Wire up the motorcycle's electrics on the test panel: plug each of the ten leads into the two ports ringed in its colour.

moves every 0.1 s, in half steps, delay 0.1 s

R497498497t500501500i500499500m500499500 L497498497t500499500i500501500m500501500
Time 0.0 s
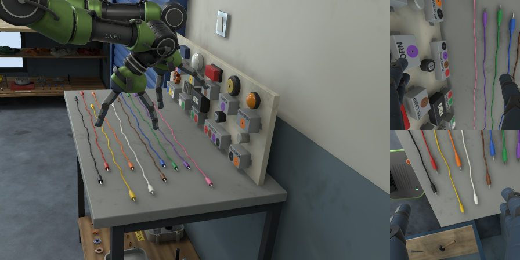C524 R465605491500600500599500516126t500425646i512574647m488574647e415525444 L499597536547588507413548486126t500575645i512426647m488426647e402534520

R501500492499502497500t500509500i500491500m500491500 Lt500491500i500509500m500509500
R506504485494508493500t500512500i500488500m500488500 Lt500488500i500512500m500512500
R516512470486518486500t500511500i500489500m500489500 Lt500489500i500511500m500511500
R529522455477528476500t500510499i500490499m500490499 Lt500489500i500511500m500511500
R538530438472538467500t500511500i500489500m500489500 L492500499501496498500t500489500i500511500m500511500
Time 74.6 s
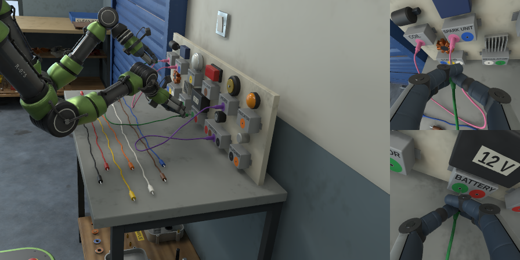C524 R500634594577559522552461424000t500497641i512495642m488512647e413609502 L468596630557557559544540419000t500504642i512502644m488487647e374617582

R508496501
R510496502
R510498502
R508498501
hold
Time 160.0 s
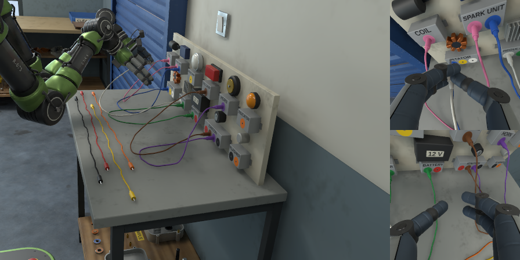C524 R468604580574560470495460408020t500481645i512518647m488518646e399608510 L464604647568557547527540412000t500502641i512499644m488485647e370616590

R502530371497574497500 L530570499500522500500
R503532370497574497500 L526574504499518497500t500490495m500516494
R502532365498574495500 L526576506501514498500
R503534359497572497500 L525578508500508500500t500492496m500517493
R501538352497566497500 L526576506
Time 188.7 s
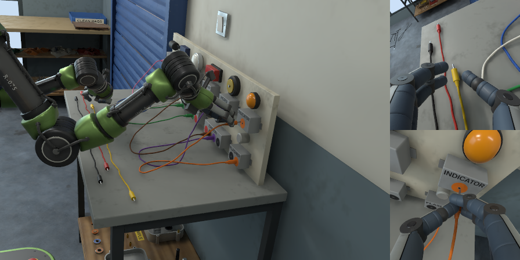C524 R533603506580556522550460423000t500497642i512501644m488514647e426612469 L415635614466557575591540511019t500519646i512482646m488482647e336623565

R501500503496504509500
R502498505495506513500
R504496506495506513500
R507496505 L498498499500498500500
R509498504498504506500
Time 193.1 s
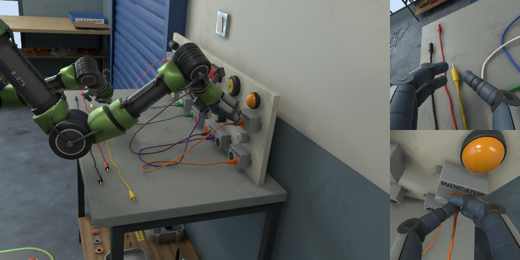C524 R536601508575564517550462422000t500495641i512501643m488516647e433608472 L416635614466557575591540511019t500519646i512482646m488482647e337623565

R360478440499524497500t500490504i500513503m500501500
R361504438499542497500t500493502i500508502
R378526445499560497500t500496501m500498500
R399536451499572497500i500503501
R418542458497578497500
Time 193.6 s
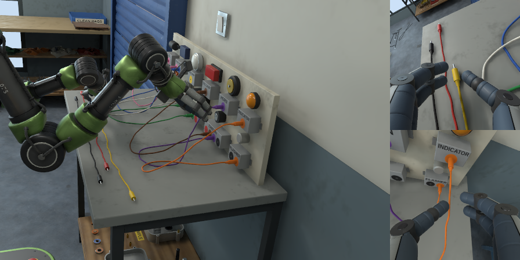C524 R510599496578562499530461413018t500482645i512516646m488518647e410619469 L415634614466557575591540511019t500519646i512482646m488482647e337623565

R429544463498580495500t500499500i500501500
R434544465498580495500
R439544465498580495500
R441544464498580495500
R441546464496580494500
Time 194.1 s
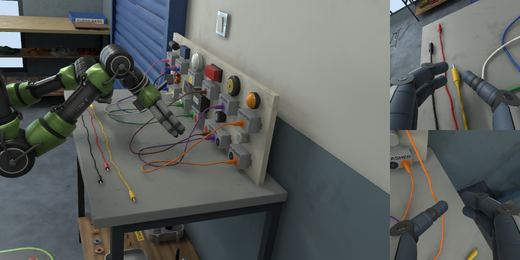C524 R496608487567560456479459411019t500481645i512518646m488518647e394622468 L415635614466557575591540511019t500519646i512482646m488482647e337623565

R440550461496580494500
R435558457498578495500
R427570451498574495500
R427582451498562495500
R432590455499542497500
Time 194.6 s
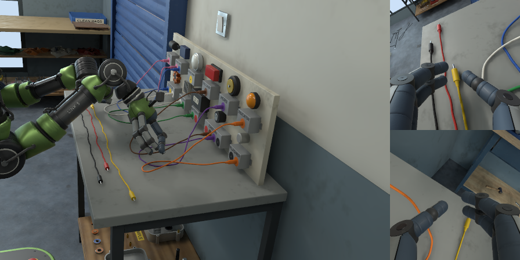C524 R484618479540558429438459433019t500481645i512518646m488518647e389623467 L415635614466557575591540511019t500519646i512482646m488482647e337623565

R445584465499524497500
R462568476
R478544485
R488524493
hold
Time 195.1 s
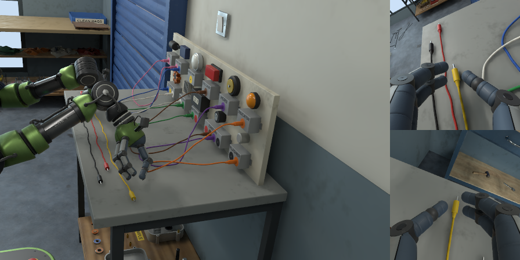C524 R474634472526557422426460446019t500481645i512518646m488518647e379624460 L415635614466557575591540511019t500519646i512482646m488482647e337623565

R496502499
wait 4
R499500497
hold
hold
hold
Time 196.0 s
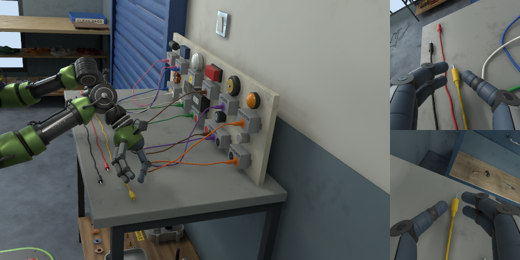C524 R473635472526557422426460446019t500481645i512518646m488518647e378624460 L415635614466557575591540511019t500519646i512482646m488482647e337623565

R500506489 L492508510500496500500
R499514480500502500500 L487516516500494500500
R499526476500504500500 L486530518500492500500
R499536480 L488536513500492500500
R499534487 L493536508
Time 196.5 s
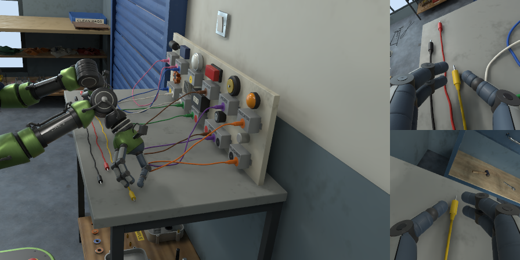C524 R473638469525557421425460447019t500481645i512518646m488518647e376623459 L414638616463557573590540515019t500519646i512482646m488482647e336623565

R498528495 L496528505
R499516497
L498508499
hold
Lt500502500
Rt500499501
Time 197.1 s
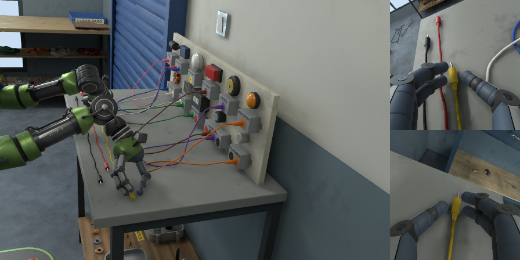C524 R473642468525557421425460447019t500482645i512518646m488518647e375623458 L414642617462557573590540516018t500517645i512482646m488482647e335623565

Lt500503501
R496504499t500504501i500495500m500494500 L494506498499500502500t500497501i500505500m500506500
R494508500499500504500 L493510495498500506500
R494512500497500507500t500505500m500494500 L493514495496500509500t500497501i500505500m500506500
R494512500496500511500t500505500i500495500m500494500 L493514495494500510500t500497501i500505500m500506500
R494514500497500514500t500504500i500495500m500494499 L493516497493500512500t500497501i500505500m500506499
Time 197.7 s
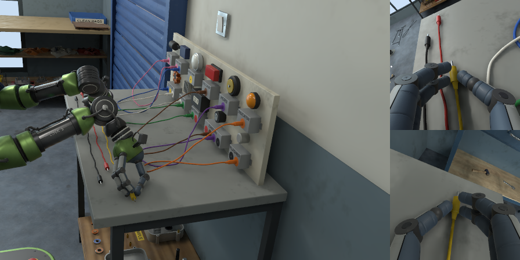C524 R473642468524556421426458448007t500489645i512513646m488512647e376623458 L413642616461556573589542516007t500511644i512487647m488487647e336623565

R494514498497500514500t500498501i500495500m500499499 L493518497492500514500t500503501i500505500m500501499
R494514498496502516500i500495500 L492518499492500514500i500505500
R494514498494502515500i500495500 L494516500492500514500i500505500
R494514498495502513500t500504499i500495498m500490497 L492516499493500512500i500505500
Rt500517491i500486492m500479491 Li500505500
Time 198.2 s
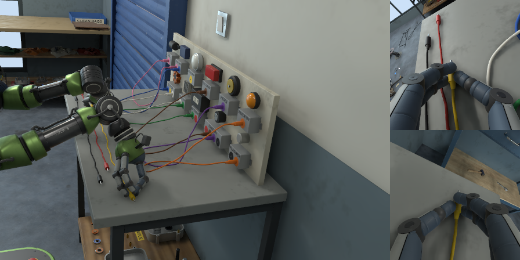C524 R473643469520555419429451449000t500493643i512506647m488514648e378623460 L413643616457555571586549514000t500507642i512494647m488485648e339623565

Rt500527482i500478486m500469484 L493514497i500503500m500503499
Rt500527480i500477485m500465481 Lt500493497i500510494m500514494
Lt500481489i500520487m500525488
Rt500525482i500481488 Lt500473481i500527482m500533482
Li500524484
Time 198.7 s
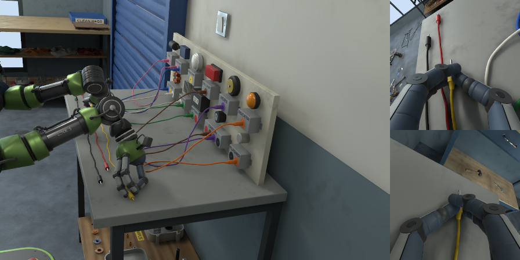C524 R473644469518555418431448450000t500498641i512499643m488515648e380624461 L413644616456555571585551513000t500503641i512501644m488486647e340624565

R495508496502500501500
R494506498 L494508498t500476484i500520487
R496492500 L496496500
R497470507 L497476501
R500426522 L504438506
R504382534501498498500t500521486i500485491m500469484 L512396509t500478485i500518488m500530484
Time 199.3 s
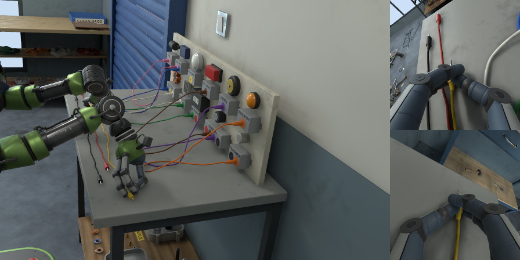C524 R473642469517555419431448450000t500498641i512499643m488514648e381624462 L413642616455555570584552513000t500502640i512504643m488486647e341624565

R504348545501490498500t500516491i500490494m500473488 L517364511t500482489i500514491m500526487
R504334553503480499500t500511495i500494497m500478491 L522348515500502500500t500487493i500509494m500522490
R509336568503468499500t500512494i500493496 L529346520500514500500t500492497i500505497m500517493
R516350584503456499500t500516491i500489494m500476489 L536354527501528498500t500489495i500508495m500520492
R525378605505444498500t500520487i500486492m500474487 L546376536499544497500m500519492
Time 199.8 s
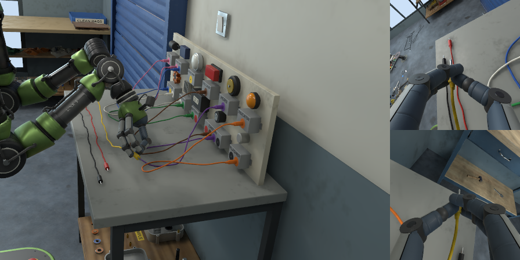C524 R475612480528556422437449441000t500497642i512501644m488513648e394622472 L418615620458556572585552509000t500503641i512502644m488486647e357623568

R532410618505438498500t500523485i500484490m500471485 L554402543500554496500t500492496i500507496m500516493
R538442627505432498500t500525481i500482488m500468482 L561432548498562495500m500517493
R540466632506430496500t500522485i500485491m500471485 L564454551499566493500
R535480634508428497500t500524482i500483489m500468482 L564472551499568493500
R528490634508428497500t500526481i500482488m500466481 L562482550499568493500
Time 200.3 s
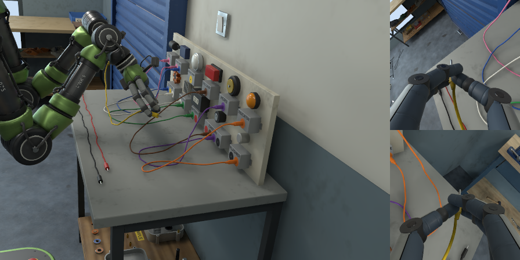C524 R483597505559558444468452418000t500498641i512499643m488514648e402619482 L430599629490558581584549475000t500503641i512502644m488487647e365621572

R519492635508426497500 L560488550499568493500
R510496636508426497500 L559492552499568493500
R500498640508426497500 L559494552499568493500
R491500645508428497500 L561498552497570492500
R485500651508432497500 L563502553497570492500
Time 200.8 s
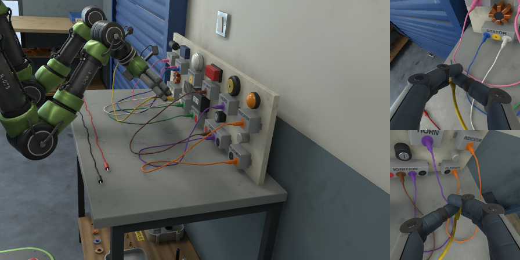C524 R487595530578558478507456410000t500498641i512498642m488514648e403618485 L443597638526559576567546442000t500504641i512502644m488487647e366620578

R480500658507436499500 L564512556497570492500t500490495i500509495m500518492
R478500668507442499500 L566526555499568493500t500491496i500508496m500517493
R477500676507452499500 L568544555499566493500
R478502685504466500500 L568570551499562493500
R481504688 L566596544499554493500
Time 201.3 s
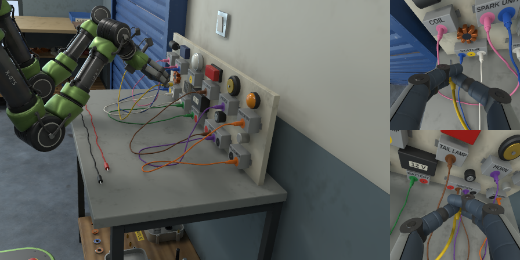C524 R484595567580557517545459421000t500498641i512498642m488514648e407613496 L459602650563558551531542415000t500504641i512502644m488487647e370616591

R496510683 L559622535498538495500t500487493i500511493m500520491
R513520671 L552634525t500484491i500513492m500523489
R542530633502498501500 L547626517t500481488i500516490m500525487
R566536589 L542606513500504500500t500478486i500518488m500528485
R567532548 L538574509t500476483i500520486m500531483
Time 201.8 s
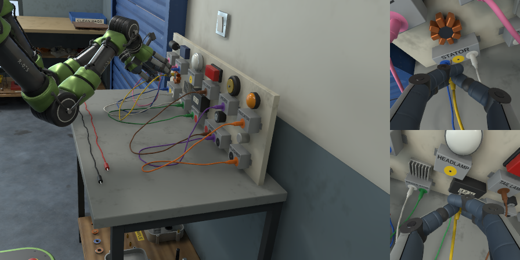C524 R486598602579557522550459423000t500498641i512498642m488514648e413602513 L471626657574557536514540409000t500503641i512504644m488487647e370615594

R555524524 L529544507t500475482i500520486m500532483
R533516509 L520520504m500532482
R516506502t500522486i500486491m500469484 Lt500479486i500516489m500528485
Rt500517490i500490494m500474487 Lt500484491i500512493m500524489
Rt500512494i500494497m500478490 Lt500489494i500507495m500520491
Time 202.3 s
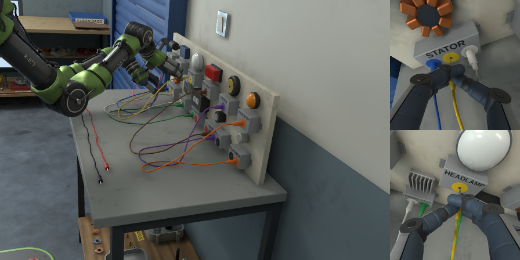C524 R495602607579557522550460423000t500498641i512499643m488513648e416599515 L476634658574557536513540409000t500503641i512505643m488487647e372614595

Rt500509496i500496498m500481492 Lt500492496i500505497m500517493
Rt500510495
R499500497 Lt500491496
hold
L500498496
hold
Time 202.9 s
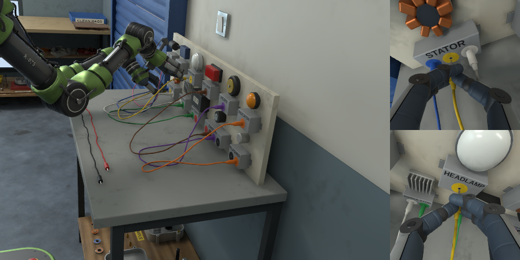C524 R495602607579557522550460423000t500497642i512500644m488513648e416599515 L476634658574557536513540409000t500504641i512503644m488487647e372614595

R499498497
hold
hold
R501498498499504504500
R503500499497508507500
R504500501496510509500
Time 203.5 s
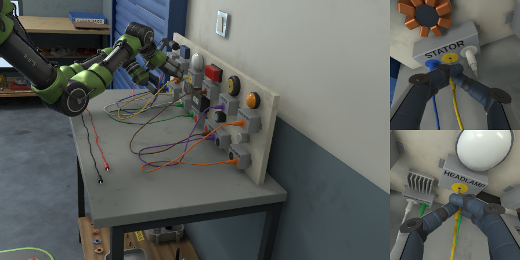C524 R495603607579558521550460423000t500497642i512500644m488513648e416599515 L476634658574557536513540409000t500504641i512503644m488487647e372614595

R504498501496510511500
R506498502
R510496502 L499496497
R510498502
R510498502
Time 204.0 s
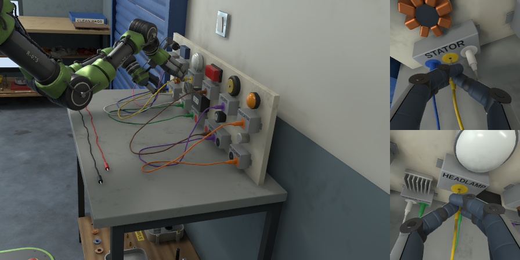C524 R497603608576562516548461421000t500497642i512500644m488513648e418595518 L476634658574557536513540409000t500504641i512503644m488487647e372614595

hold
hold
hold
Rt500514492i500491495m500478490
Rt500518489i500488493m500475488 L499498497
Rt500521486i500486491m500473486
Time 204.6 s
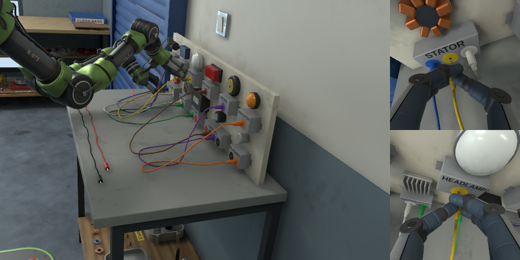C524 R498603608576563516548461421000t500497642i512500644m488513648e419594519 L476634658574557536513540409000t500504641i512503644m488487647e372614595

R503498499t500525483i500482489m500469483
R507498499t500527480i500481487m500466480
R511498500m500466481
R513498499
R515498500
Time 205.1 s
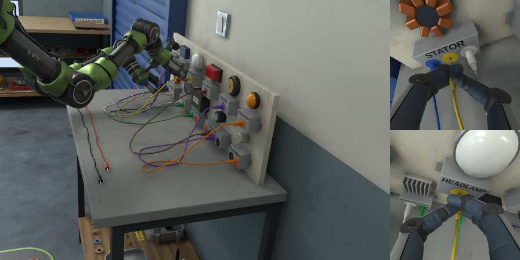C524 R499603608576563516548461421000t500498641i512498642m488513648e420594519 L476634658574557536513540409000t500504641i512503644m488487647e372614594

R517498500i500483489
R520498499
R522498500
R522498500
hold
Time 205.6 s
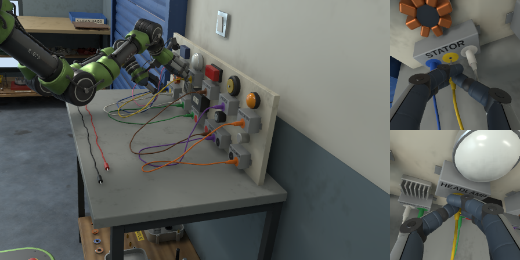C524 R500603609576563516549461422000t500498641i512497642m488513648e421592520 L476634658574557536513540409000t500504641i512503644m488487647e372614595

hold
hold
R506496496
R496496494
R493498495
hold
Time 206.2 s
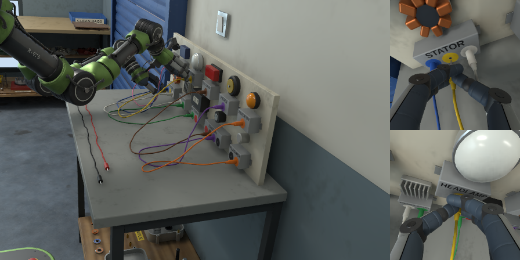C524 R500603609576563516548461421000t500497641i512497642m488513648e421592520 L476634658574557536513540409000t500504641i512503644m488487647e372614595

R497496497
R503496497
hold
hold
hold
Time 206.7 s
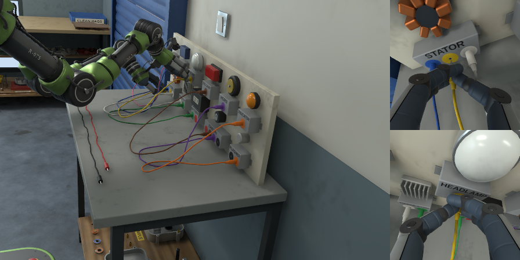C524 R500603609576563516548461421000t500497641i512497642m488513648e421593520 L476634658574557536513540409000t500504641i512503644m488487647e372614594

hold
Rt500515492i500491495m500482493
R499496497t500499500i500499500m500499500
R490486494t500498500i500501500m500501500
R475476488t500497500i500502499m500503500
R441462470t500497500i500503499m500504500
R407454448t500491502i500511501m500507500
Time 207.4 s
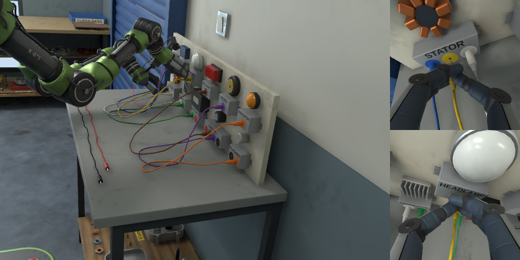C524 R498601608576563516548461421000t500495641i512501643m488515648e419594519 L476634658574557536513540409000t500504641i512503644m488487647e372614594

R382464418500502500500t500490503i500514502m500503499
R375482392500508500500t500490503i500513503
R387508373498522499500t500493502i500509502m500499499
R409526360498538499500
R432538363499554497500i500503501
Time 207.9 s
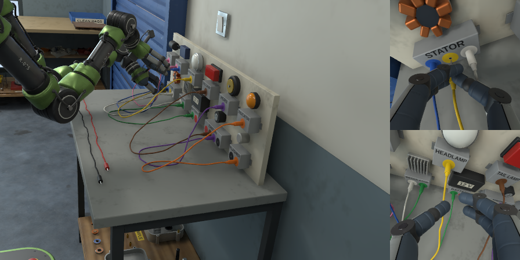C524 R478596593577562514545461420016t500484644i512515646m488518647e409605511 L476634658574557536513540409000t500504641i512503644m488487647e372614594

R449542370499564497500
R459542380497572497500
R465540389497574497500
R468538397498576495500
R471536400498576495500
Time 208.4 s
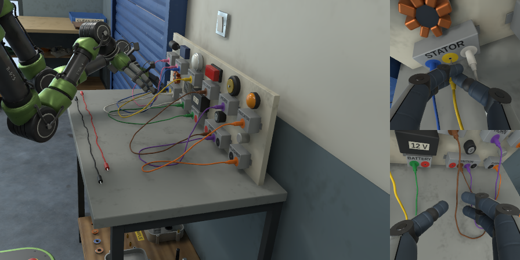C524 R468604568577561481509460409019t500482645i512518646m488518647e398614499 L476634658574557536513540409000t500504641i512503644m488487647e372614595

R472536403498576495500
R473536401498576495500
R472538398499576497500
R471538394499576497500
R470542387499574497500
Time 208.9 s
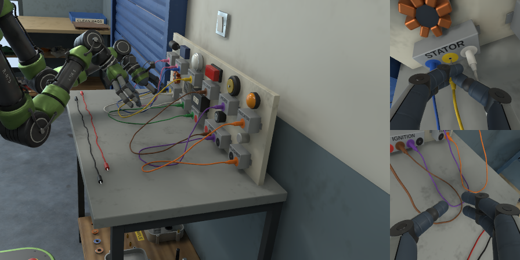C524 R462612547558559444461459417019t500482645i512518646m488518647e395617495 L476634658574557536513540409000t500504641i512503644m488487647e372614595

R468548380497570497500
R466558370497560497500
R463568367499548497500
R465576378499532497500
R469574399
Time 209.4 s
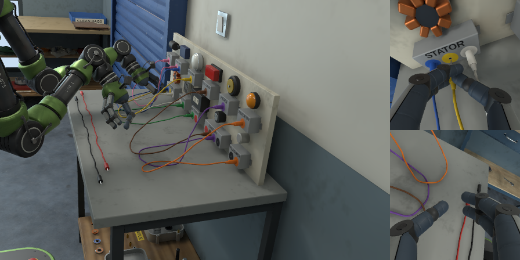C524 R454624520526557422426460445019t500482645i512518646m488518647e391621481 L476634658574557536513540409000t500504641i512503644m488487647e372614595

R477562428
R484546453
R491526475
hold
R498504495
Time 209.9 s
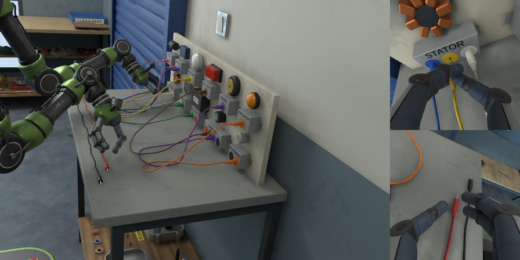C524 R450634508523557421424460449019t500482645i512518646m488518647e386623471 L476634658574557536513540409000t500504641i512503644m488487647e372614595

hold
hold
hold
hold
L501498498499492504500
L505498498497486507500
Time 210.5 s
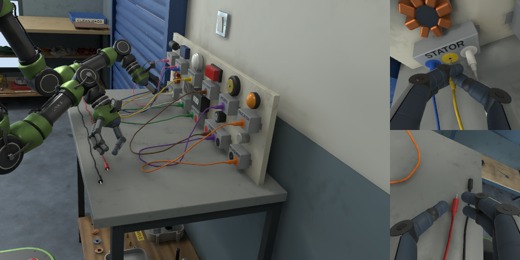C524 R450635508523557421424460449019t500482645i512518646m488518647e386623470 L476634658573557536514540409000t500504641i512503644m488487647e372614595

L509498499
L513498499
L510498502
L510496502
hold
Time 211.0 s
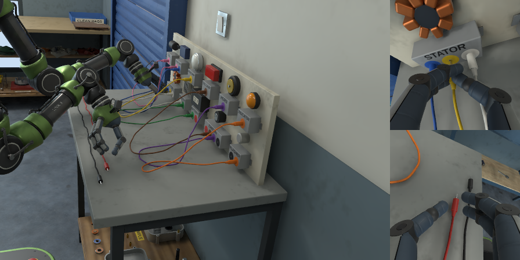C524 R450635508523557421424460449019t500482645i512518646m488518647e386623470 L478634658570560539517539410000t500504641i512503644m488487647e375613595

hold
hold
L504498500
L508498501
L512498503
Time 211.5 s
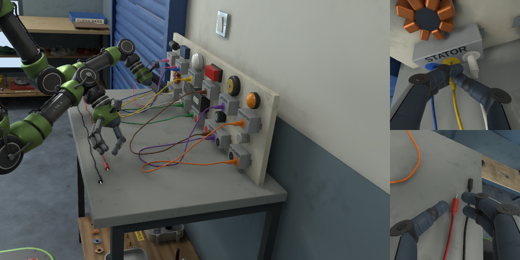C524 R450635508523557421424460449019t500482645i512518646m488518647e386623470 L479634659570560539517539410000t500504641i512503644m488487647e375613595

L513498505t500487493i500510494m500519491
L513498505t500484491i500513492m500522489
L515498506t500481488i500515490m500525487
L517498505t500478486i500517489m500528486
L519498506t500475483i500519487m500530484
